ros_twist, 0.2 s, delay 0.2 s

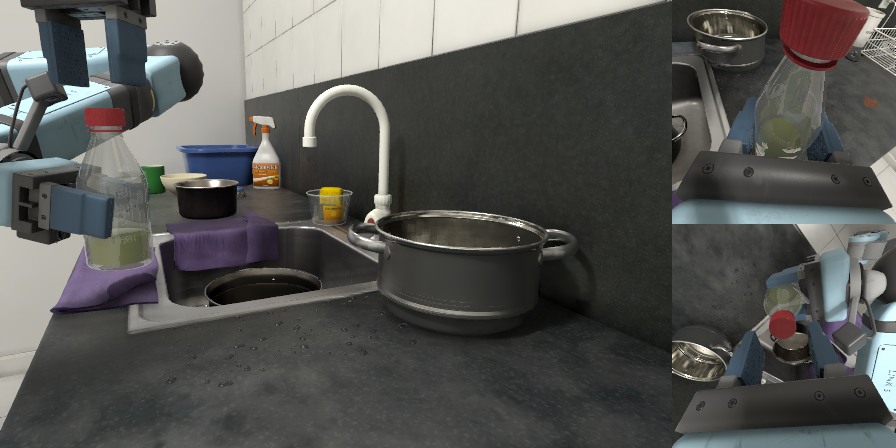R 600 182 443, 0 0 -100, -98 -18 0, 50. L 604 184 315, 95 25 -20, 26 -97 -1, 52. Camera 953 -129 395, -35 91 -22, 93 36 0

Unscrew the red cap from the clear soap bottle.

right_twist: {linear: {x: 0.001, y: 0.002, z: 0.000}, angular: {x: -0.01, y: 0.01, z: 0.00}}
right_gripper: {position: 0.050}
left_twist: {linear: {x: 0.000, y: 0.000, z: 0.000}, angular: {x: 0.00, y: 0.00, z: 0.00}}
left_gripper: {position: 0.048}
